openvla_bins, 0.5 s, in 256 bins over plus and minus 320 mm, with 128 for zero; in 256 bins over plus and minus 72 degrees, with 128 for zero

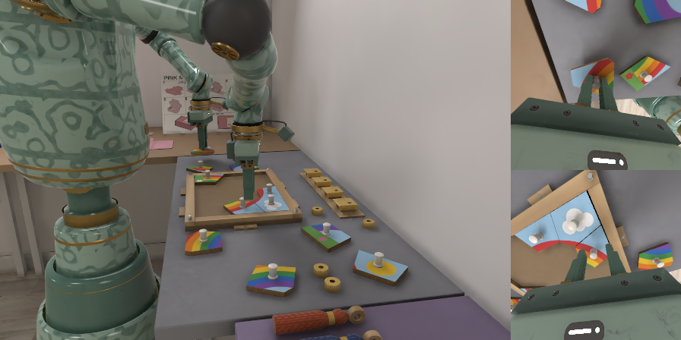R -14 46 850, 2 95 30, -6 30 -95, 36. L -179 -88 1308, 2 96 29, -16 28 -95, 14. Base. Camera 357, -1 -96 -29

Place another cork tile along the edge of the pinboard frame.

170 135 100 126 116 126 83 148 135 81 128 124 127 0 128 128 128
